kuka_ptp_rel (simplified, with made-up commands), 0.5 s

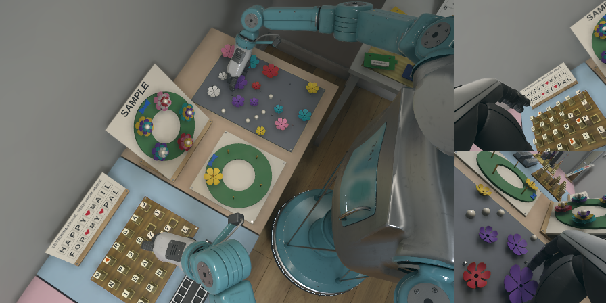R joints 40 41 -38 56 91 -66 -82, 492 -340 24, 0 0 -100, 34 94 0, 37, tips 15 11 125, 15 81 126, 6 44 72. L joints 63 56 -50 124 52 -90 55, 473 250 303, 0 0 -100, -100 0 0, 96, tips 15 12 123, 21 -106 124, 4 -106 125. Torso joints 391. Base. Camera 344 286 1092, 11 -33 -94, -97 -25 -2

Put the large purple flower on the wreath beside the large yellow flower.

R: PTP_REL {A1 -6.97, A2 5.25, A3 -1.26, A4 28.20, A5 -11.37, A6 9.61, A7 33.71}
R: GRIP(33.0)
R: SET_thumb({thumb_x -0.1, thumb_y 1.9, thumb_z 0.0})
L: PTP_REL {A1 0.00, A2 -0.02, A3 -0.01, A4 -0.05, A5 0.00, A6 0.01, A7 -0.03}
